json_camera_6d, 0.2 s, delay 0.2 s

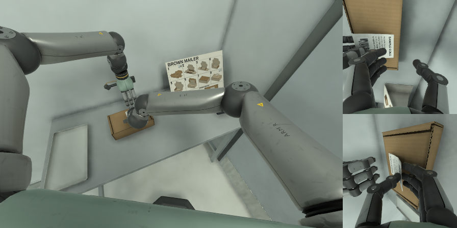R -200 10 710, -33 -3 94, 34 93 15, 0, tips 0 -5 143, 23 13 147, 0 7 145, -23 13 147. L -237 -89 745, -1 63 78, -44 -70 56, 60, tips 0 39 145, 23 -38 147, 0 -38 146, -23 -38 146. Base. Camera 665, 0 -62 -78
{"right": {"position": [-0.200, 0.010, 0.710], "rotation": [0.880, -0.374, 0.292, 0.345, 0.927, 0.149], "gripper": 0.000, "thumb": [0.000, -0.005, 0.143], "index": [0.023, 0.013, 0.147], "middle": [0.000, 0.007, 0.145], "ring": [-0.023, 0.013, 0.147]}, "left": {"position": [-0.237, -0.089, 0.745], "rotation": [-0.897, 0.337, -0.286, -0.442, -0.702, 0.558], "gripper": 0.060, "thumb": [0.000, 0.039, 0.145], "index": [0.023, -0.038, 0.147], "middle": [0.000, -0.038, 0.146], "ring": [-0.023, -0.038, 0.146]}, "base": [0.000, 0.000, 0.000]}

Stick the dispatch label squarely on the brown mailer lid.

{"right": {"position": [-0.202, 0.011, 0.709], "rotation": [0.879, -0.377, 0.292, 0.347, 0.926, 0.149], "gripper": 0.000, "thumb": [0.000, 0.006, 0.136], "index": [0.023, 0.013, 0.147], "middle": [0.000, -0.009, 0.137], "ring": [-0.023, 0.013, 0.147]}, "left": {"position": [-0.244, -0.074, 0.758], "rotation": [-0.898, 0.341, -0.279, -0.440, -0.648, 0.622], "gripper": 0.060, "thumb": [0.000, 0.040, 0.145], "index": [0.023, -0.038, 0.147], "middle": [0.000, -0.038, 0.146], "ring": [-0.023, -0.038, 0.146]}, "base": [0.000, 0.000, 0.000]}
